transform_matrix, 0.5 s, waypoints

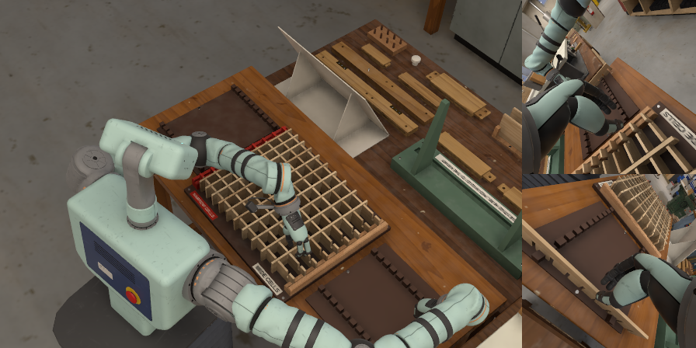R 391 -574 66, -4 -20 -98, 20 96 -20, 12, tips 13 27 104, 18 52 106, 4 52 106. L 309 -221 152, 0 0 -100, 20 98 0, 20, tips 12 -23 105, 18 -55 105, 4 -56 105. Base. Camera -418 -753 1585, 46 41 -78, 66 -75 0
right matrix: -0.979 0.198 -0.041 0.391 0.202 0.960 -0.195 -0.574 0.000 -0.200 -0.980 0.066; gripper: 0.012; thumb: 0.013 0.027 0.104; index: 0.018 0.052 0.106; middle: 0.004 0.052 0.106
left matrix: -0.979 0.204 0.002 0.309 0.204 0.979 -0.001 -0.221 -0.002 -0.001 -1.000 0.152; gripper: 0.020; thumb: 0.012 -0.023 0.105; index: 0.018 -0.055 0.105; middle: 0.004 -0.056 0.105
base: 0.000 0.000 0.000

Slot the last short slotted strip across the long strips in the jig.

right matrix: -0.979 0.198 -0.041 0.389 0.202 0.960 -0.196 -0.576 0.000 -0.200 -0.980 0.040; gripper: 0.005; thumb: 0.013 0.031 0.104; index: 0.018 0.047 0.106; middle: 0.004 0.048 0.106
left matrix: -0.979 0.203 -0.001 0.309 0.203 0.979 -0.006 -0.222 0.000 -0.006 -1.000 0.152; thumb: 0.013 -0.023 0.105; index: 0.018 -0.056 0.105
base: 0.000 0.000 0.001
